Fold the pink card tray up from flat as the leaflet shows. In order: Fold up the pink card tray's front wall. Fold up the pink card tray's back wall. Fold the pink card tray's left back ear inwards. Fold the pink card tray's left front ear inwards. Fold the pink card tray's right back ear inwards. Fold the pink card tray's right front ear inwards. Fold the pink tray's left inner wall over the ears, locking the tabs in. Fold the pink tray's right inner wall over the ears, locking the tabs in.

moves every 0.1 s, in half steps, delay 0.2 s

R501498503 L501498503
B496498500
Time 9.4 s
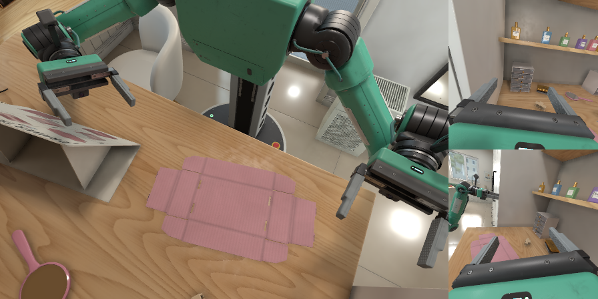C563 R447598319564507424430464438110e368645426 L558597262443507418418504557110e629672332

B486493500
L500496506 B472486500
B459479500
B451475500
B447473500
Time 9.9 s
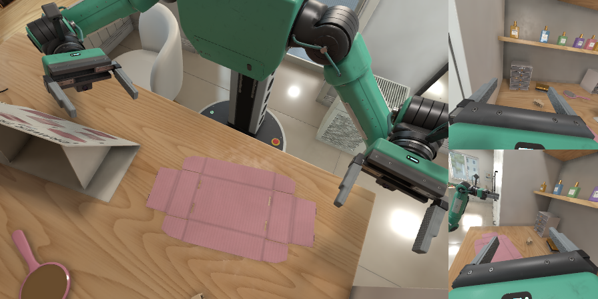C563 R448599327564507424430465438110e368645432 L558598270443508418418504557110e629672338

B449474500
B455478500
B467484500
B480490500
hold
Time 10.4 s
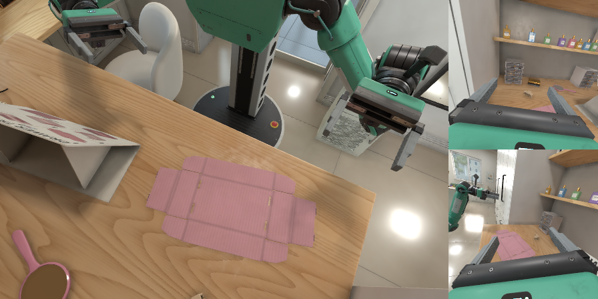C563 R449598358564507424430464438110e369645461 L559596300443507418418504557110e630672367

hold
hold
hold
hold
hold
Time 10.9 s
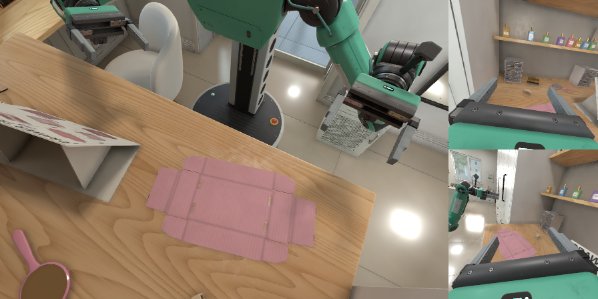C563 R449599359564507424430465438110e370645466 L559597302443508418418504557110e630672373

hold
hold
hold
hold
R514514484508502503490 L484522515505510493489
R531532462515504505476 L469548527508520488476
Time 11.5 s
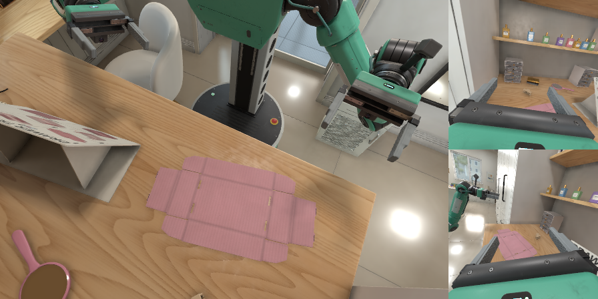C563 R449598360564507424430465438110e370645467 L559597303443508418418504557110e631672373

R545546446521506507500 L461564531510526484500
R548550443523508508486 L461566531510528483486
R549552441524508509500 L461566533511530481500
R549552441524508509486 L463564533513530481487
R550554444524506509500 L463564533513530481500
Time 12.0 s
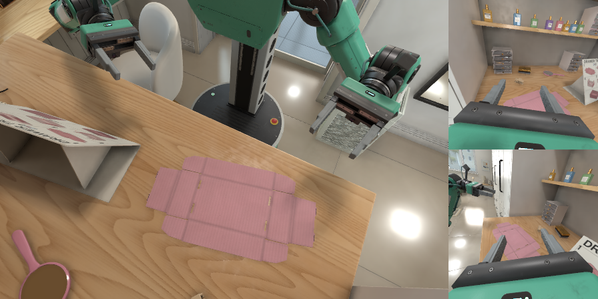C563 R457607350561520423429470436073e373645453 L552609308432519430430508571072e633674378

R550554444524506509486 L463562531511530481487
R550552444524508509500 L466558530511530481500
R552552444524508509487 L468558529513530481487
R551552446524508509500 L470556530513530481500
R551554446524508509486 L470554530510530483486
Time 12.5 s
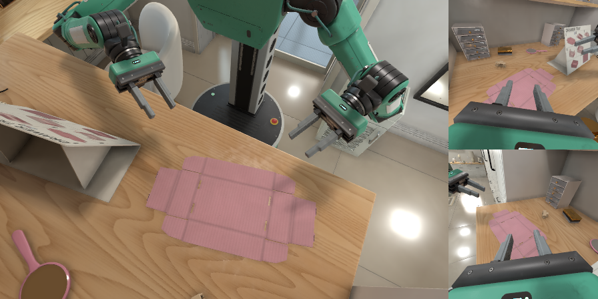C563 R471622333554542427427479435045e383644431 L542626316421539453453509588046e637672381

R551552446524508509500 L471552528510530483500
R553554447524506509489 L472552526513530481489
R553552447524506509500 L474550525513530481500
R552552449523508508495 L479548524511528481494
R554550449523508508500 L479546524511530481500
